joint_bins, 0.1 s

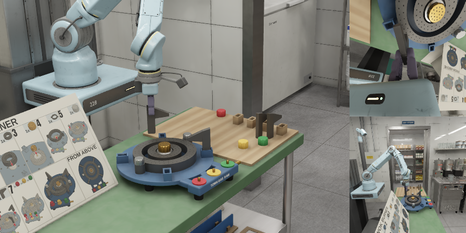R joints -18 46 -48 114 36 51 68, 509 -125 158, 0 -1 -100, 64 -77 0, 10. Torso joints 539. Base. Camera 1540 -1277 746, -59 72 -37, 78 62 -4

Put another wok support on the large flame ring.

140 130 130 124 126 129 118 0 128 128 128 128
